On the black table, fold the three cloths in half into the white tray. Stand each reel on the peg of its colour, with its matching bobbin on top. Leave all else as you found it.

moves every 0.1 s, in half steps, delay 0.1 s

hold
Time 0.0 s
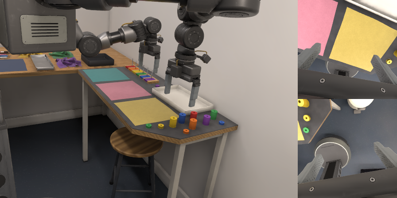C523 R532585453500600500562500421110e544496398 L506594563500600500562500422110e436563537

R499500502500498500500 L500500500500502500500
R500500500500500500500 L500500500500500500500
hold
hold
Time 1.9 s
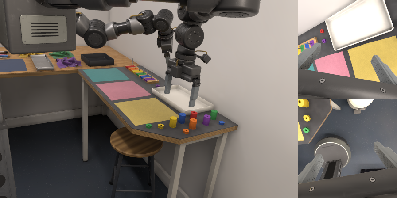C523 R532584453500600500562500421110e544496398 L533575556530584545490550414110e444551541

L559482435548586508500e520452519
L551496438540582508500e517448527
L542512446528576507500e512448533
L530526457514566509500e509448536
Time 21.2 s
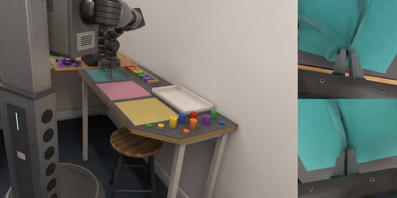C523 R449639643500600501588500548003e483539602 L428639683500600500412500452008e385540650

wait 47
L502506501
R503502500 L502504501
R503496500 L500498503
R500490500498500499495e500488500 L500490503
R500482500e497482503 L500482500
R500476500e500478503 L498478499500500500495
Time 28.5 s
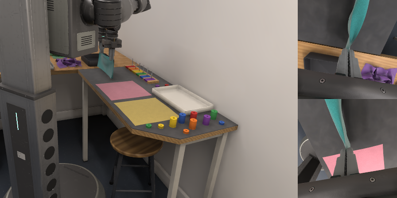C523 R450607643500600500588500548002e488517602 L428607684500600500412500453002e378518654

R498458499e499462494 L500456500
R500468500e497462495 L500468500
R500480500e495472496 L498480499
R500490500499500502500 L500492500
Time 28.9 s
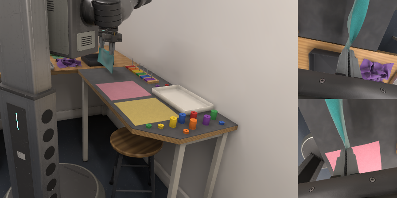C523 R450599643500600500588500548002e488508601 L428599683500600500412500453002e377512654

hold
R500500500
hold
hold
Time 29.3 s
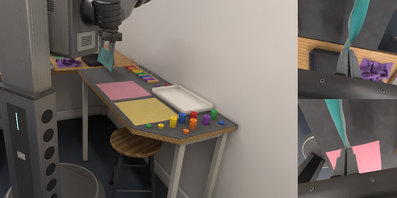C523 R450599643500600500588500548002e488507600 L428598684500600500412500453002e377511654

hold
hold
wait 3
R504500498500498500500 L500498497500498500500
R510500498500496500500 L501498493500494500500
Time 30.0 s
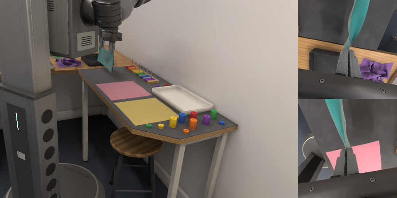C523 R450599643500600500588500548002e488507600 L428598684500600500412500453002e377511654

R517498496500490500500 L503498487500490500500
R524498494500486500500 L505498481500486500500
R533498491500480500500 L508498475500482500500e497494500
R540498492500476500500 L509498471500478500500e498488499
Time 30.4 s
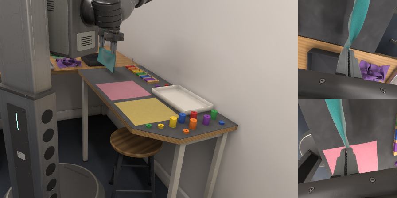C523 R453598642500600500584500553002e490506599 L428598681500600500416500447002e376511654

R543498492500476500500 L510498466500474500500e501490498
R543498492500474500500 L511498465498472499500e500496500
R542498493500474500500 L512498463498474499500e501494498
R541498495500474500500 L512500463499474502500e507490495
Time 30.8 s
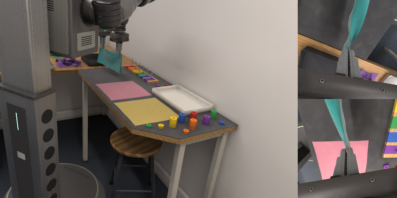C523 R462598641500600500573500568002e497504596 L431598674500600500427500432002e376509654

R541498495500474500500 L512498463499474502500e509494495
R541498495500474500500 L513498462500474500500e504500498
R539498496500474500500 L513498462500474500500e505496497
R537496497501474498500 L513498462500474500500e511488493
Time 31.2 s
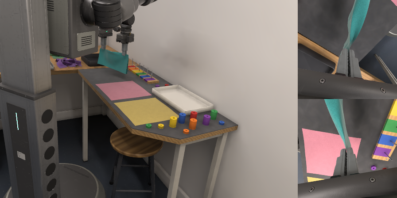C523 R471598640500600499559501581002e502502593 L433598666500600500441500419002e377508653

R537498497501474498500 L515498463500474500500e511490493
R534498497502476501500 L516498462500476500500e512500495
R528498497500480500500 L515498466498480499500e512498495
R523498498500484500500 L512498473498484499500e514494493
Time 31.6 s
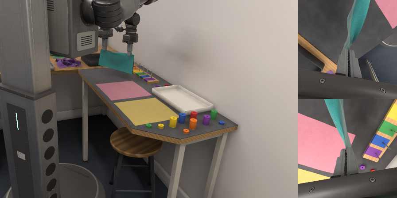C523 R478597639500600500542500591002e506500591 L437597658500600500458500409002e380507652

R516500500500488500500 L507500482500488500500e511492493
R508500499500492500500 L505500488500492500500e511492493
hold
hold
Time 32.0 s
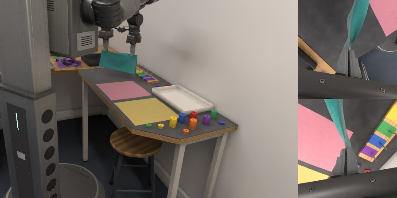C523 R482597639500600500533500594002e508500590 L439597654500600500467500406002e382505651

R500500500
hold
hold
hold
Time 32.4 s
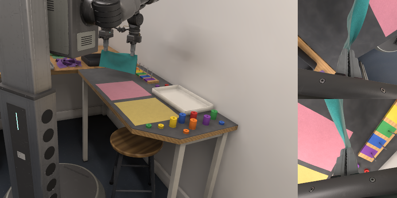C523 R482597639500600500533500594002e508499590 L439597654500600500467500406002e382505651

hold
L500500500
B500500495
B500500485
B500500472
R504500498 L504500498 B500500460
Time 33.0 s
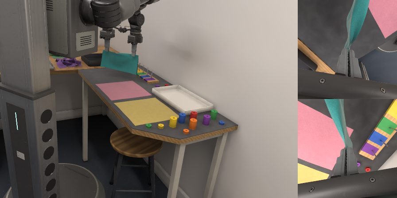C523 R485597636500600500536500593002e509499587 L442597653501600500464500407002e384505651

R505500497 L505500497 B500500449
B500500440
B500500433
R500498497 L501498498 B500500428
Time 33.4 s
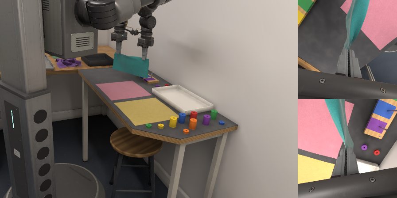C523 R503597620500600500550500586002e517499570 L463597643500600500450500414002e403505651

B500500424
B500500423
B500500425
B500500428
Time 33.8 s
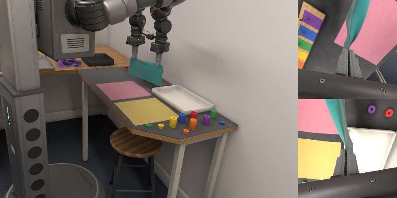C523 R522597592500600500569500573002e525499541 L489597624500600500431500427002e432505645

B500500433
B500500440
B501500450
R499500502 L497500503 B501500460
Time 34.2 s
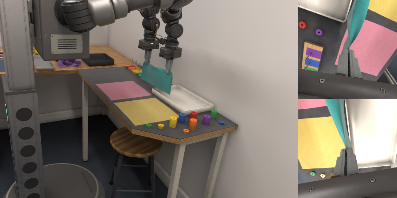C523 R533597566500600500581500558002e526499514 L507597603500600500419500442002e456505635

R499500504 B500500472
B500500485
R496498505 L496498505
hold
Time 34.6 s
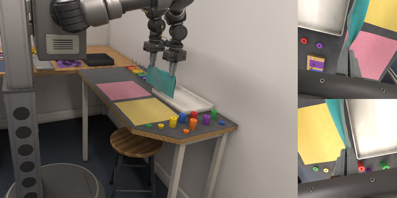C523 R536597556500600500586500552002e524499502 L512597595500600500414500448002e466505629

L499500502
hold
R501500498
hold
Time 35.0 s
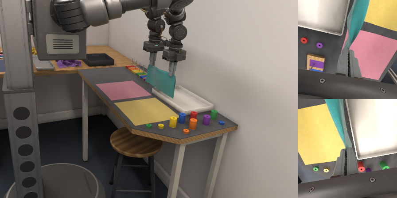C523 R536597557500600500585500552002e524499502 L512597596500600500415500448002e466505630

hold
hold
hold
hold
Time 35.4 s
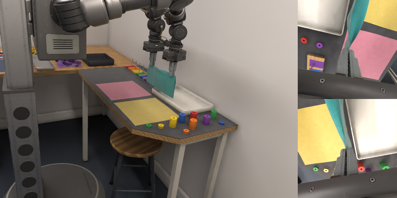C523 R536597557500600500585500552002e524499502 L512597596500600500415500448002e466505630

hold
hold
hold
hold
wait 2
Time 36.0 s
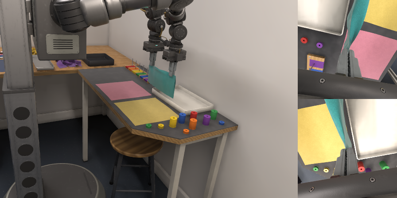C523 R536597557500600500585500552002e524499502 L512597596500600500415500448002e466505630

hold
R504500501501500498500 L504500501501500498500
R513500503503500497500 L513500503503500497500
R525500505504500493500 L525500505504500493500
R535500508507500488500 L535500508507500488500
R546500510510500485500 L546502510510500485500
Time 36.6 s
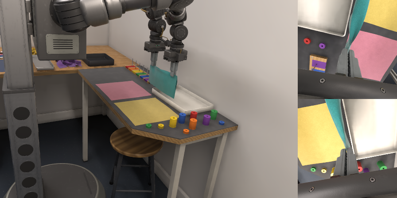C523 R539597557503600502585497552002e524500502 L515597597503600501415503448002e466505629

R557502513511500480500 L558502512510500482500
R563504515512500479500 L561504514511500480500
R563504515512500479500 L561506514512500479500
R564506514512500479500 L563508515513500477500
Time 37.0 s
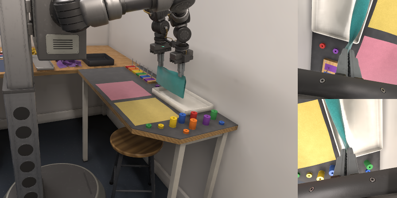C523 R550598560515598509584482551002e526501500 L526598599515599509416517449002e469506624

R564508514513500477500e505512494 L564508514513500477500
R562508513512500479500 L564508514512500479500
R563508515511500480500e508528491 L561510514511500480500
R560512516511500483500e510540490 L560512516511500480500
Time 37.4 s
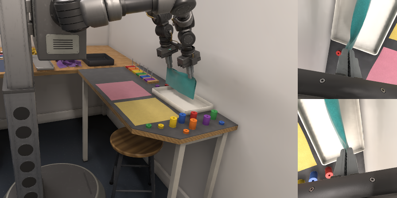C523 R564599563530594518580465549002e527504499 L540599602529594518420534451002e471510619

R558516514510500485500e508538494 L559514513510500482500
R554514513510500485500e508540496 L555514512509500486500
R549514512509500486500e505542497 L551514511507500488500e510538475
R539514509506500489500e503534500 L540514508506500489500e507542482
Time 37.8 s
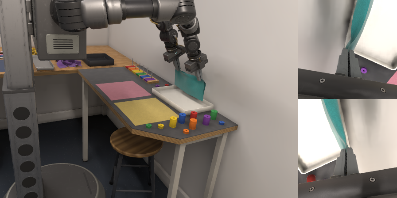C523 R576602567540588525575453546002e528513498 L552602606540588524425547454002e474516612

R531512507504500493500 L529512509504500493500e506536487
R519508505e499512504 L521508507502500494500e503524490
R510504503 L512504505e501514496
R504500501501500498500
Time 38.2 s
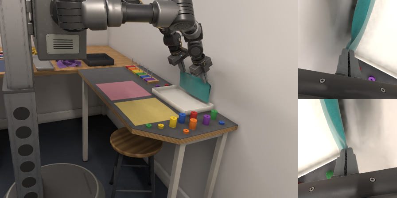C523 R584605568545585527573448544002e529518499 L560605608545585527427552455002e475523609

L500500500
R500498500
L500500500
hold
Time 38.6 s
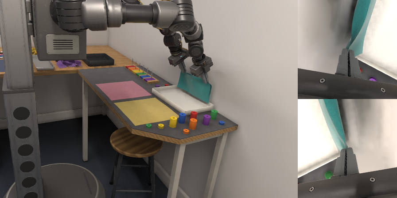C523 R584605568545585528573447544002e529519499 L560605608545585527428553455002e475524608

hold
hold
hold
hold
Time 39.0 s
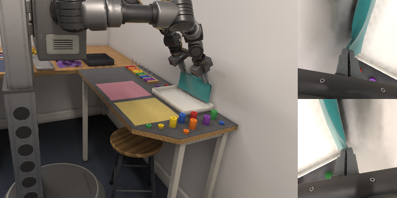C523 R584605568545585528573447544002e529519499 L560605608545585527428553455002e475524608

hold
hold
R500504500 L498504499
R498508499 L498510499
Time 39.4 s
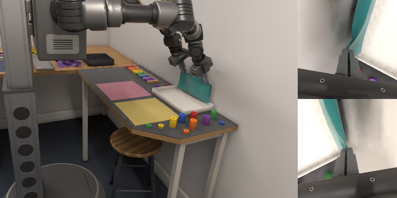C523 R584605568545585528573447544002e529519499 L560605608545585527428553455002e475524608

R494516498 L494516498
R489522494 L489520494
R483522489 L482522490
R477518487 L477520487
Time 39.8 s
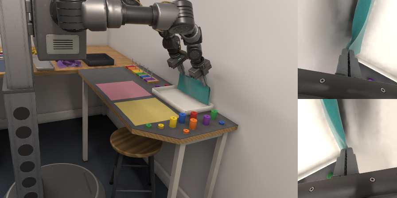C523 R582609567545585528573447544002e529521498 L559609607545585527428553455002e475526609

R474518484 L474516484
R472518484 L473518483
R473520486 L473520486
R474522484 L475522487
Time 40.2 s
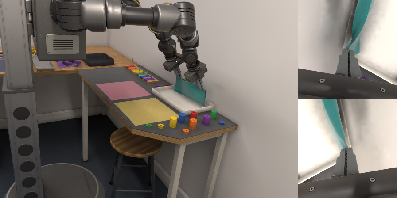C523 R577613564545585528572447544002e530522494 L553613603545585527428553455002e474527612

R476524485 L476524485
R477524487 L476524485
R477524487e501506493 L476524485
R476524485 L477524487
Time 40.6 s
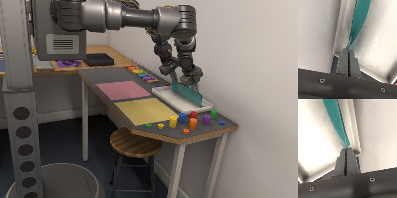C523 R572618561545585528573447544002e531524491 L548618600545585527428553455002e474529613

R476524485 L476524488
R477526487 L476524488e500510497
R477526487 L477526487e500510497
R477526487 L479526485e500512497
